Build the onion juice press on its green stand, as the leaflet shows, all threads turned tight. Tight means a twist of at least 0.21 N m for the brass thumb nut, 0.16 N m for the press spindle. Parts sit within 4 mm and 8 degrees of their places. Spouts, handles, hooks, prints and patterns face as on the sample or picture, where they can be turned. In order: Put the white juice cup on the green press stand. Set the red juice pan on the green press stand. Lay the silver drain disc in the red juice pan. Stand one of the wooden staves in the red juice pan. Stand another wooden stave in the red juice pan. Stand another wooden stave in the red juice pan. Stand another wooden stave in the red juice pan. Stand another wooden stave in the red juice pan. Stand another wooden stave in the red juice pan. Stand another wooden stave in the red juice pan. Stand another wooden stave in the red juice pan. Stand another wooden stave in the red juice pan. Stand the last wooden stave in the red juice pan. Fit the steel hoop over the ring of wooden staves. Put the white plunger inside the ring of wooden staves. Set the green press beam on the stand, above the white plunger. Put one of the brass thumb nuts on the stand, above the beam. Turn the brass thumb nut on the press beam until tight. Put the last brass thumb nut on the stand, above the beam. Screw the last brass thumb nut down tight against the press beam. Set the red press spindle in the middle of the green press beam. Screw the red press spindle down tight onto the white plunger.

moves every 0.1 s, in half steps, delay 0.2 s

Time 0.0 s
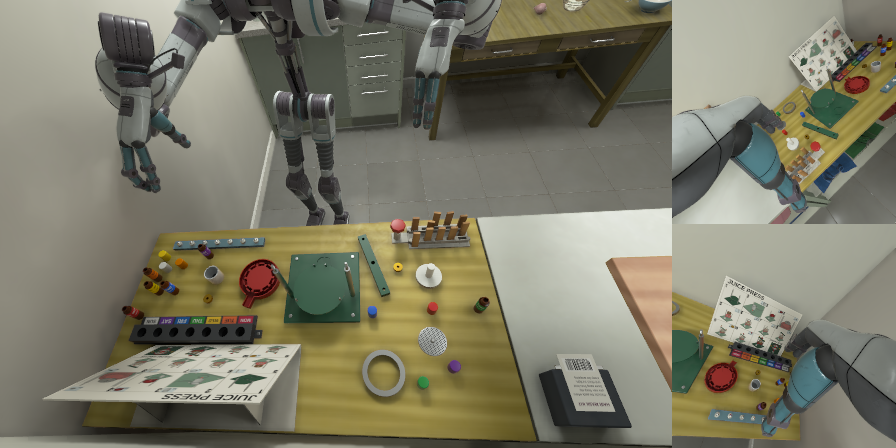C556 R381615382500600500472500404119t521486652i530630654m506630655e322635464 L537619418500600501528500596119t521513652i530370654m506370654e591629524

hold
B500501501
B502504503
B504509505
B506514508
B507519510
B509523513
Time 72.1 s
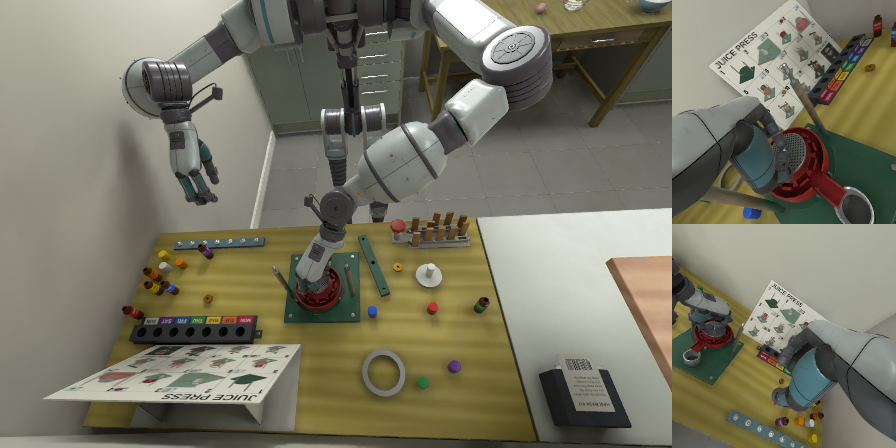C556 R398637379500600499499499400041t521528653i534589654m509588655e324629482 L459696337496600493552508585000t524457633i527430635m509445579e573592397

hold
L502502501
hold
R500498500
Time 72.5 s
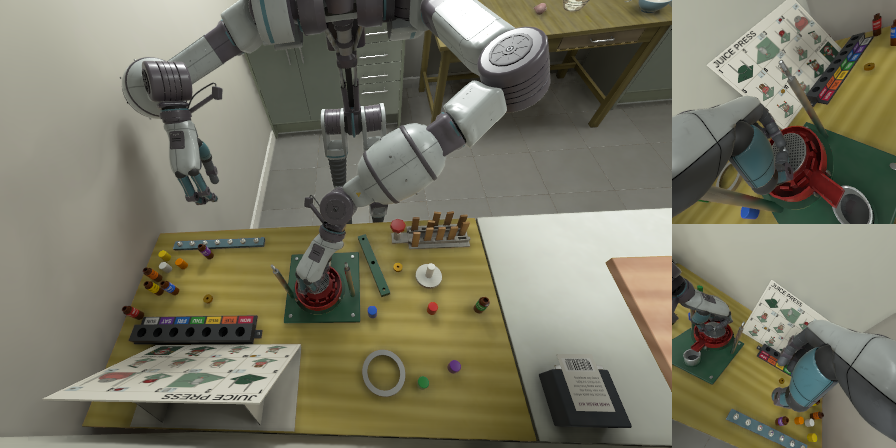C556 R398637379500600499499499400041t521527653i534589654m509588655e324629482 L459697337496600493552508585000t524457633i527430635m509445579e573592397

R501496498 L501496498
hold
hold
hold
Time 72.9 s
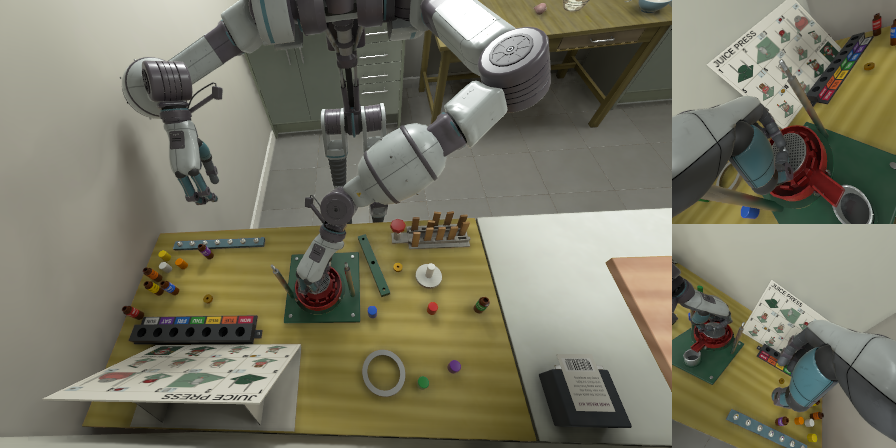C556 R398636379500600499499499400041t521527653i534589654m509588655e325629482 L460696337496600493552508585000t524457633i527430635m509445579e573591397

hold
L502506499
L504514495
L504520493
L502518494
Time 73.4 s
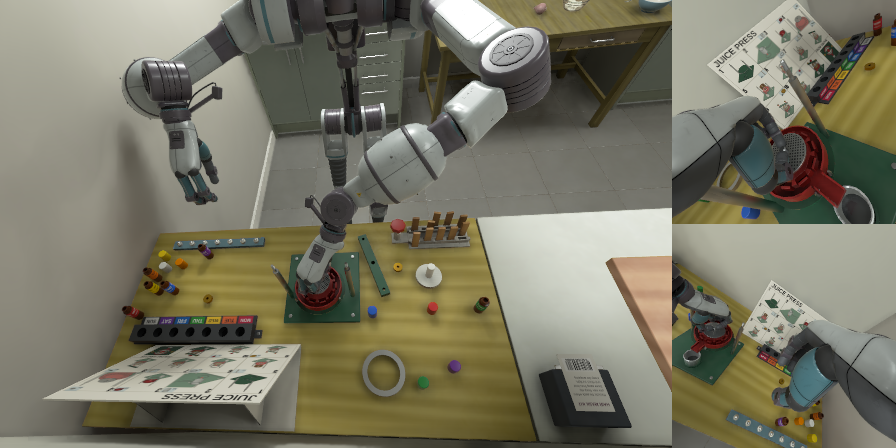C556 R398636379500600499499499400041t521527653i534589654m509588655e325629482 L460698336496600493552508585000t524457633i527430635m509445579e573593397

hold
hold
hold
hold
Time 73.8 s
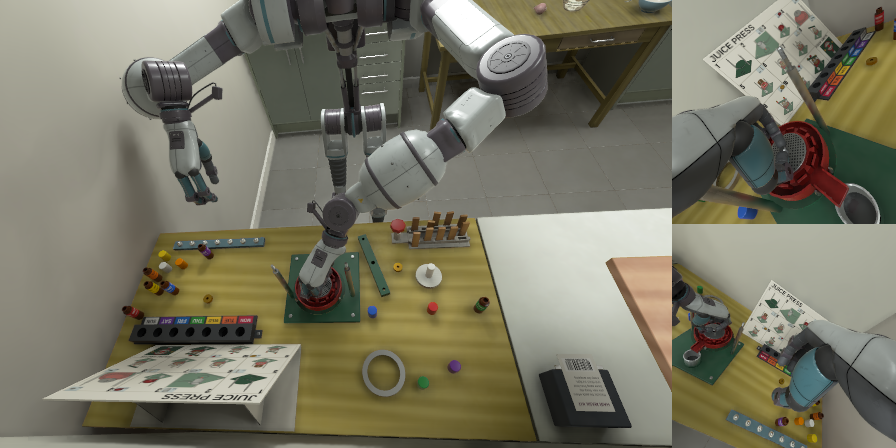C556 R398636379500600499499499400041t521527653i534589654m509588655e325629482 L460700335496600493552508585000t524457633i527430635m509445579e573594397

hold
hold
L498500499
Lt501495498i501504498
Lt500498499i500501499
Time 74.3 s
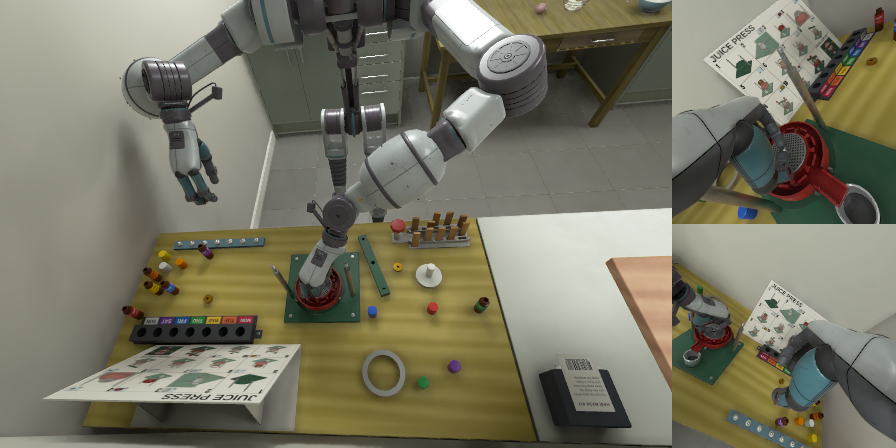C556 R398636379500600499499499400041t521527653i534589654m509588655e325629482 L460700335496600493552508585000t524457633i527430635m509445579e573595397

Lt500501500i500499500
L500500500
Lt500501500
Lt500501500i500499500
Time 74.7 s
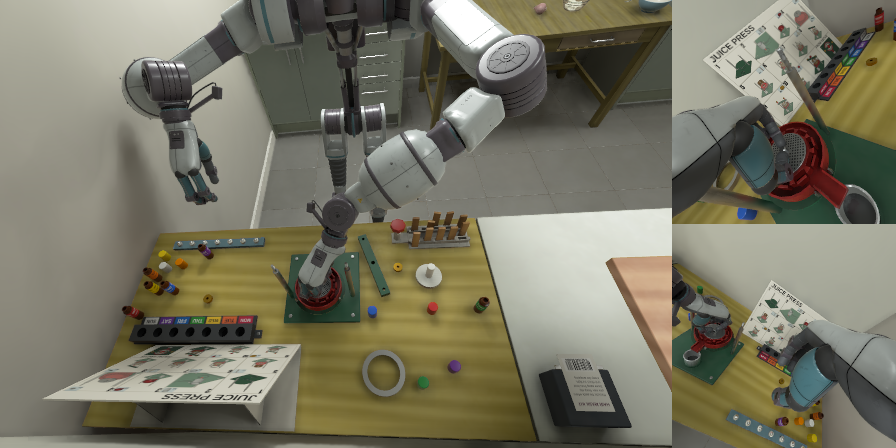C556 R398636379500600499499499400041t521527653i534589654m509588655e325629482 L460700335496600493552508585002t524459633i527428636m509445579e573595397

Lt500503500i499497500
Lt500505500i499495500
Lt500503500m500500502
hold
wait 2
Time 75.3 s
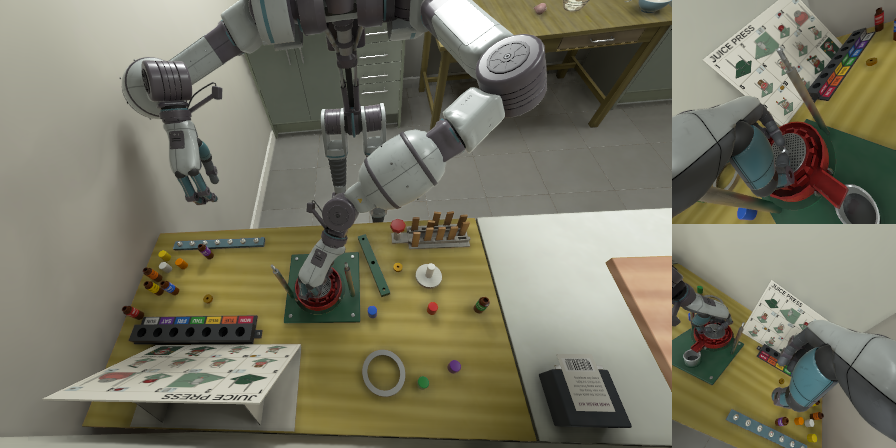C556 R398636379500600499499499400041t521527653i534589654m509588655e325629482 L460700335496600493552508585008t524463633i526423636m509445581e573595397

L500486500
L500470500e502474501
L500456500t500499500m500501505e501464502
L499454502m500501508e503464503
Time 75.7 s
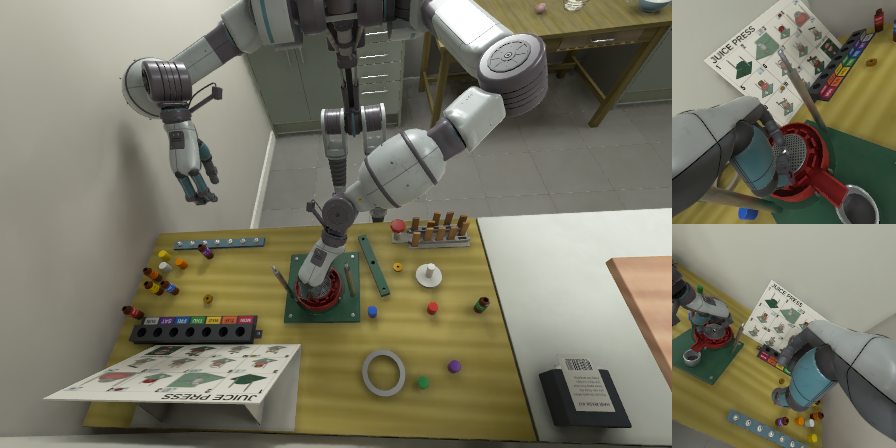C556 R398636379500600499499499400041t521527653i534589654m509588655e325629482 L460696335496600493552508585008t524463633i526423636m509445581e573592397

L499462502m500501509e504472501
R500502500 L500474500t500499500m500500506e502480501
L501488498m500500504
hold
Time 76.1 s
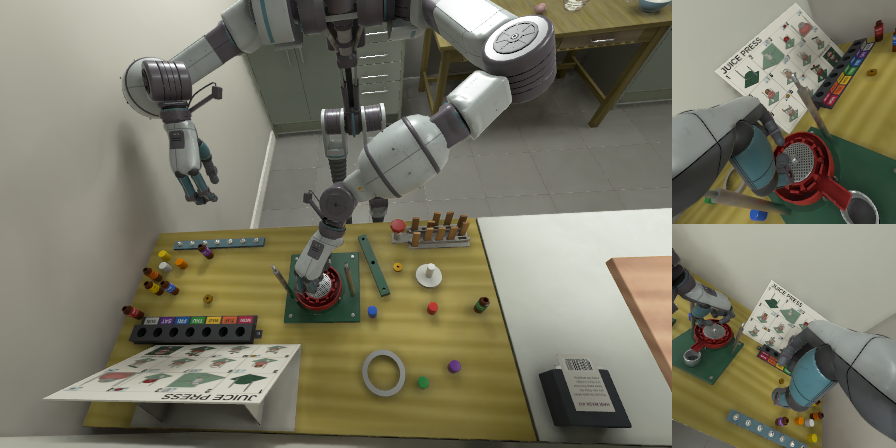C556 R398637379500600499499499400041t521527653i534589654m509588655e325629482 L460689336496600493552508585007t524462633i526423636m509446591e574586397

hold
hold
L500498500
hold
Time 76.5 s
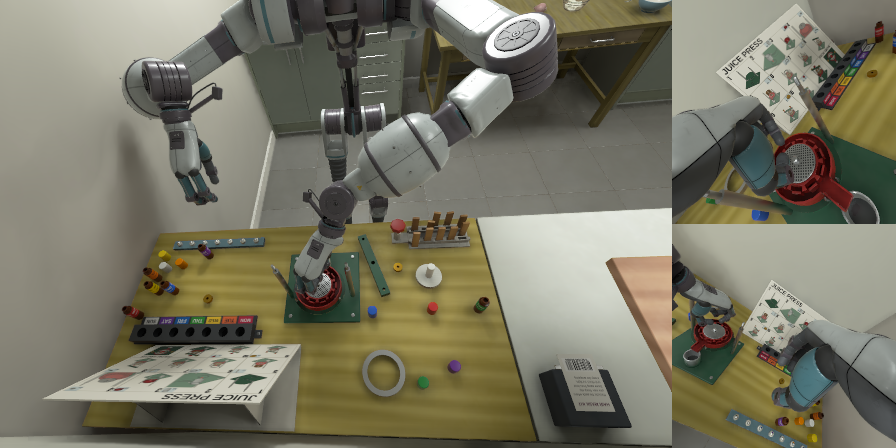C556 R398636379500600499499499400041t521527653i534589654m509588655e325629482 L460689335496600493552508585006t524461633i526423636m509446592e574586397

hold
L498500499
hold
hold
hold
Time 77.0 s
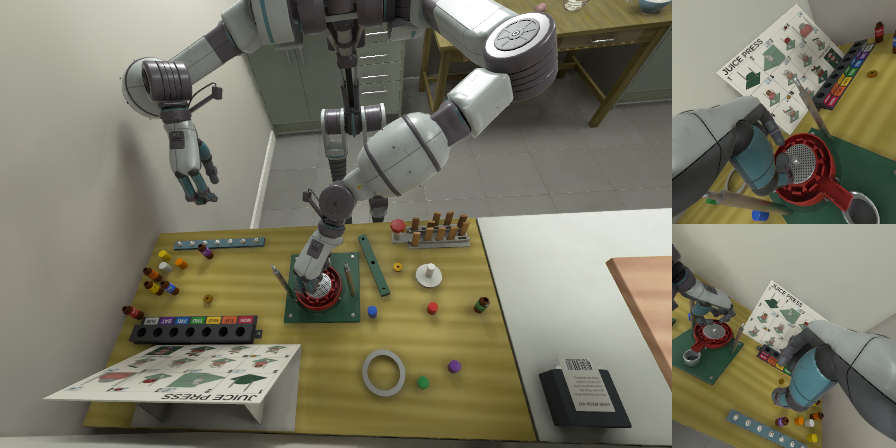C556 R398636379500600499499499400041t521527653i534589654m509588655e325629482 L460689335496600493552508585006t524461633i526423636m509446592e574586397

Lt500501502i499498502
Lt501508510i498487512
Lt501527519i496468518
Lt500540517i497457513
Lt498540508i498465504
Li500484499
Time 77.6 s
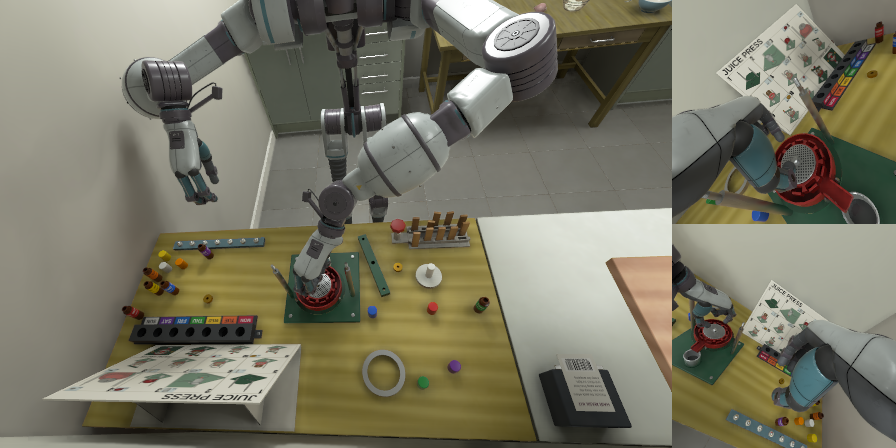C556 R398636379500600499499499400041t521527653i534589654m509588655e325629482 L460689335496600493552508585049t525488652i522390655m509446592e574586397

Lt498511498i500493499
Lt499504498
Lt499502499
hold
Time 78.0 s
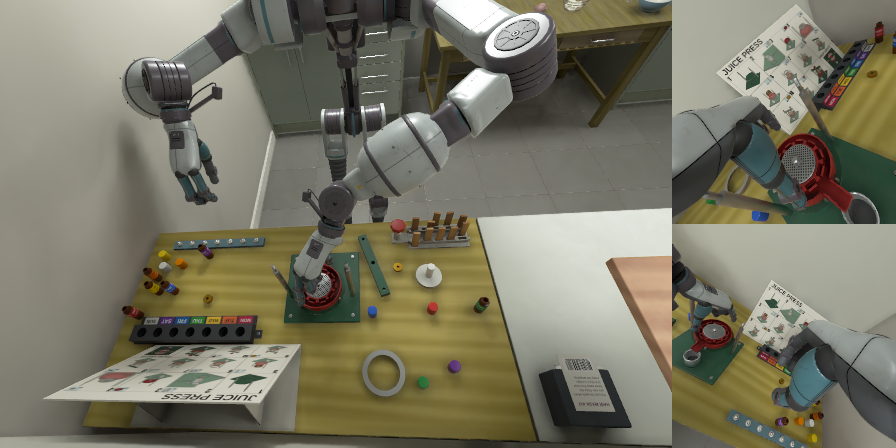C556 R398636379500600499499499400041t521527653i534589654m509588655e325629482 L460689335496600493552508585084t522513652i522371653m509446592e574586397

hold
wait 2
L503480503500498500500t500492502i500509502
L507462511t500488502i500513502
L522458530500494500500t500486501i500514501e529468513
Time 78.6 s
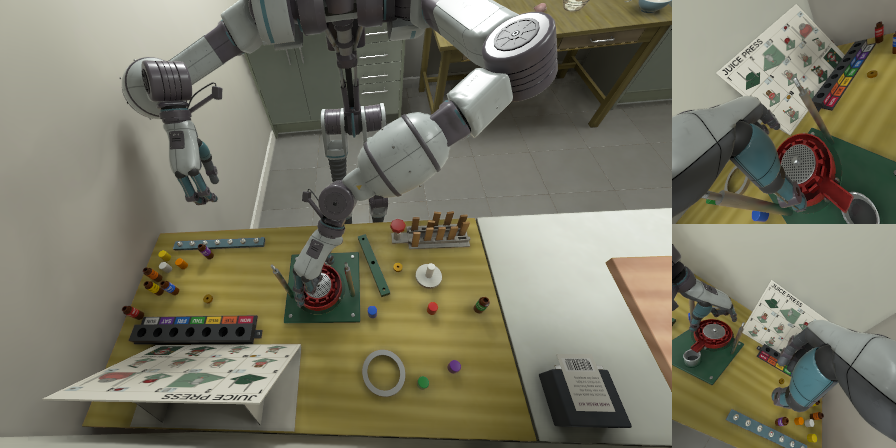C556 R398636379500600499499499400041t521527653i534589654m509588655e325629482 L460686335496600493551508586078t522509653i522376654m509446592e574585397

L539472551502490501500t500488500i500511500e545476518
L547488565502488501500t500490500i500510500e553490518
L550504570502488499500t500490500i500510500
L550512570502488499500t500490500i500511500
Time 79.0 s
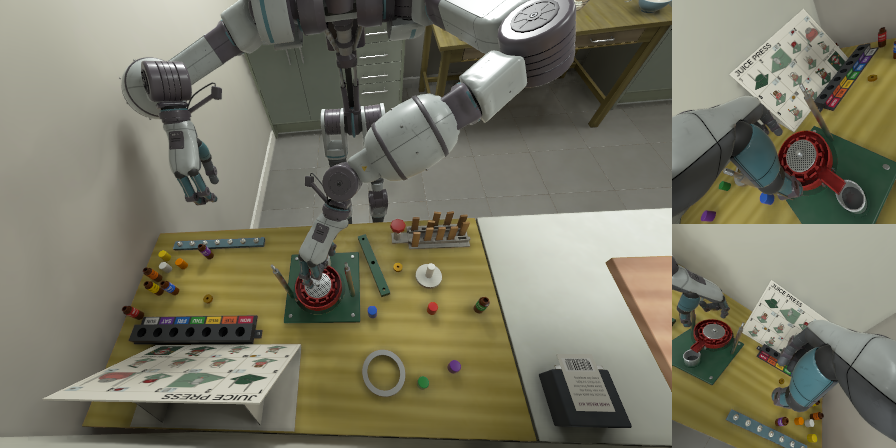C556 R398636379500600499499499400041t521527653i534589654m509588655e325629482 L468681347496600493545508589054t522494653i522392655m509446592e583580401

L551510568502486499500t500490500i500511500e548508521
L552512568502486499500t500490500i500510500e544506522
L553512566502486499500t499491500i500510500e544506522
L558514564502486499500t500491500i501510500
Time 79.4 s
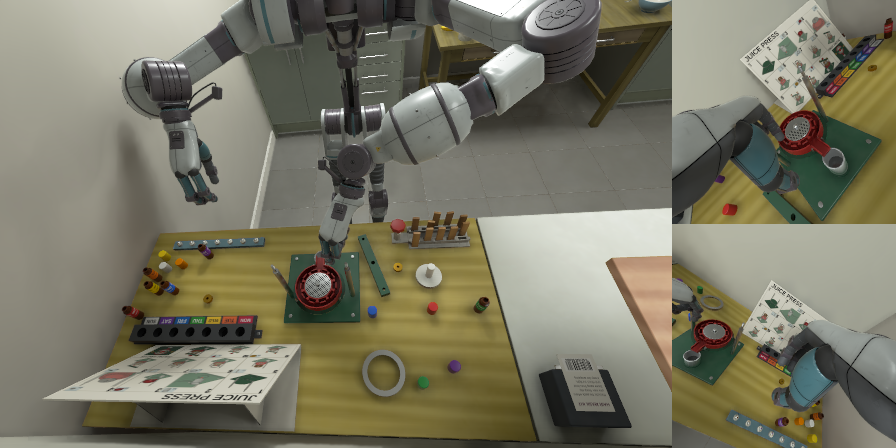C556 R398636379500600499499499400041t521527653i534589654m509588655e325629482 L479683361497600494536507593035t522481653i522406655m509446592e594583405

L564514557503486497500t500491500i501511500
L569512548505486497500t500490500i501511500e553506533
L573512541504486499500t500490500i500504500e555504538
L577512534502486499500t500491500i500504500e559504541
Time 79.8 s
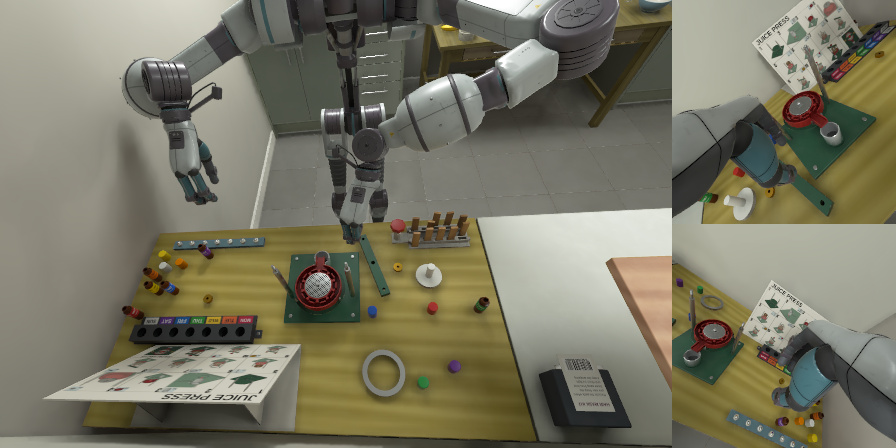C556 R398636379500600499499499400041t521527653i534589654m509588655e325629482 L492685372498600495527505596019t521471654i523418655m509446592e606585412

L581514531502484499500t500498499i500503499e560508543
L583510523502484499500i500501500e561506548
L584508519502486499500t500498500i500501500e562504552
L585510515502486499500t500496500i500502500e558504555
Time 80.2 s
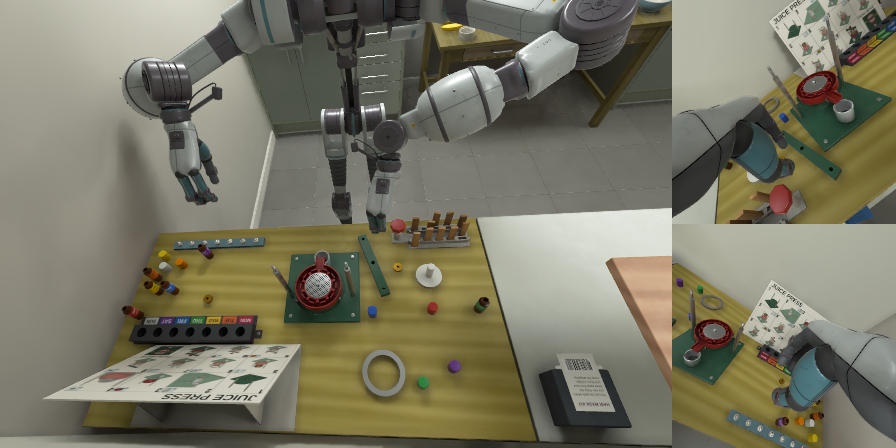C556 R398636379500600499499499400041t521527653i534589654m509588655e325629482 L511688379499600496515504599011t521465653i523421654m509446592e619587422

L585510509502486499500t500500501i500500501e557504559
L584508505502486499500t500499500i500500501e555502561
L586510505502486499500t500496499i500503499e559518568
L587510503502484499500t500498500i500501500e561532575
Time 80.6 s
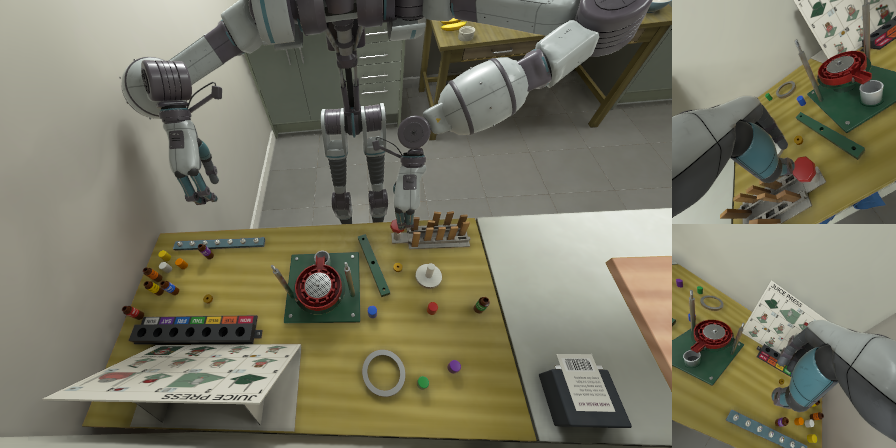C556 R398636379500600499499499400041t521527653i534589654m509588655e325629482 L527690381500600498506503600009t521463653i523421655m509446592e632588435

L588508500502486499500e553522574
L587508497502486501500e546510570
L585508496500486500500t500501500e539502564
L577508494501488498500
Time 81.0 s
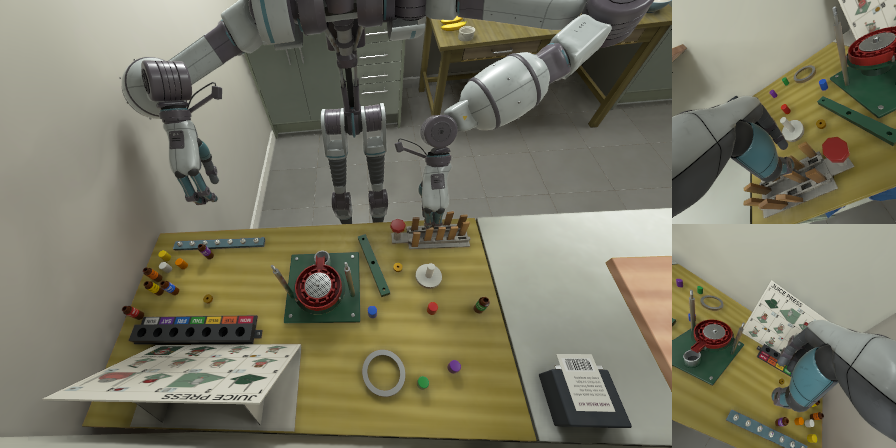C556 R398636379500600499499499400041t521527653i534589654m509588655e325629482 L546691381500600499495501600007t521461653i523422655m509446592e643592451

L567502491501490498500
L552504493502492501500
L537504496502494501500
L519502499500496500500
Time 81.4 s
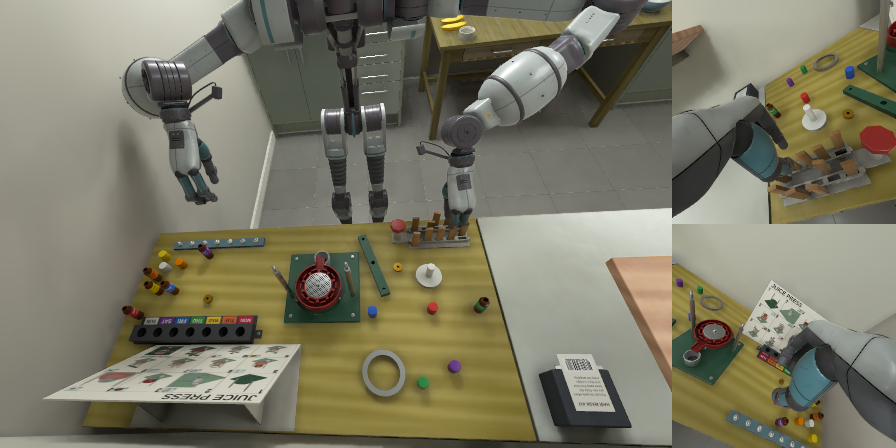C556 R398636379500600499499499400041t521527653i534589654m509588655e325629482 L561693380500600500487500599007t521462653i523422655m509446592e649593461

hold
hold
hold
hold
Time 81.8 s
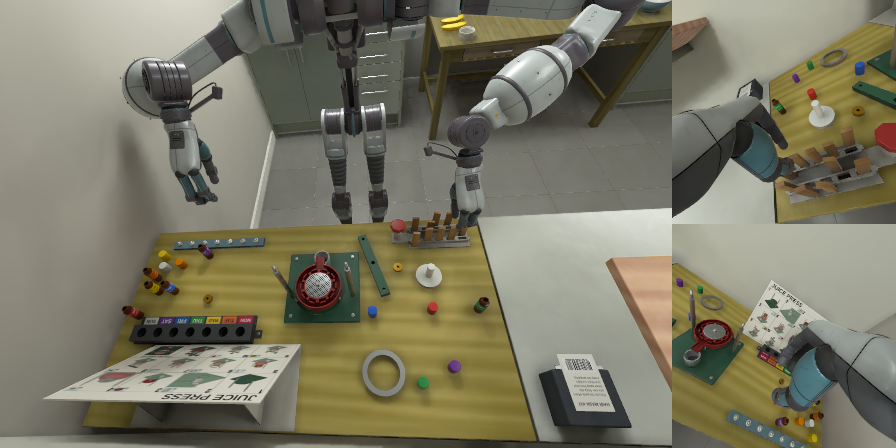C556 R398636379500600499499499400041t521527653i534589654m509588655e325629482 L563693380500600500486500599008t521462653i523422655m509446592e650593463

R500500500 L496512499500502500500
L494524498
L496534499500502500500
L499534498
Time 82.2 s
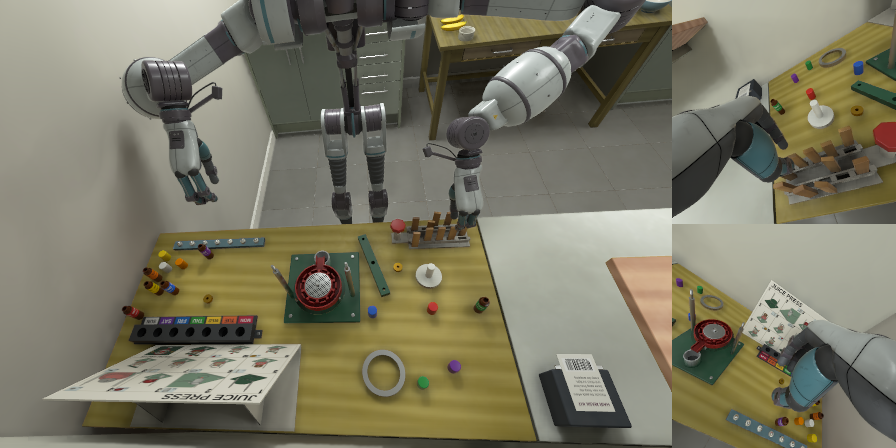C556 R398636379500600499499499400041t521527653i534589654m509588655e325629482 L562696380500600500487500599008t521462653i523422655m509446592e650594462

L500530500
L500522500e499518498
L499512502e499516502
hold
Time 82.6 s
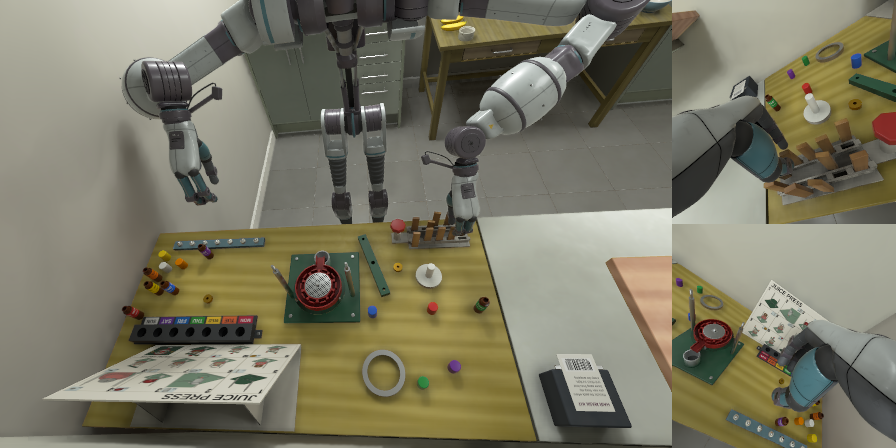C556 R398636379500600499499499400041t521527653i534589654m509588655e325629482 L562702380500600500487500599008t521462653i523422655m509446592e649597460

L501498498
Lt500498500i501504500
Lt500495500i501507500
Li501507500
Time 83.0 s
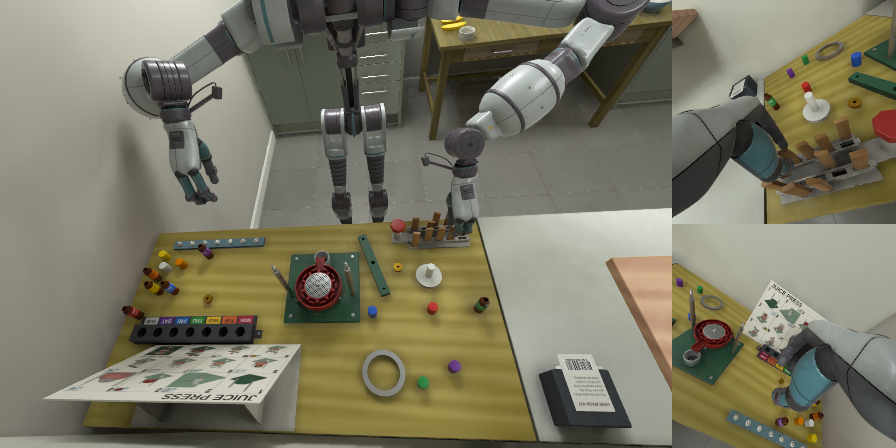C556 R398636379500600499499499400041t521527653i534589654m509588655e325629482 L562702380500600500487500599005t521461653i524424656m509446592e649598461

Lt500495500i501507500
Lt500496500i501507500
Lt500496500
Lt500497499i500505498
